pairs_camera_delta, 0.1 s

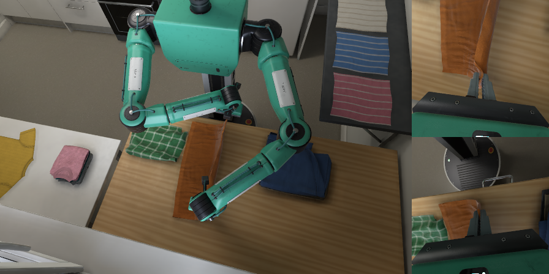R 101 -95 1212, 3 28 96, 98 20 -9, 3. L 0 276 1042, 4 25 97, 98 20 -9, 8. Base. Camera 1984, -9 -43 -90

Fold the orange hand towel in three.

R: position x=-3 y=+0 z=+0 rotation rx=+0.0 ry=-0.1 rz=+0.1 grip=-3 | L: position x=-3 y=+0 z=+1 grip=+1 | base forward=+0 left=+1 turn_left=+0.0
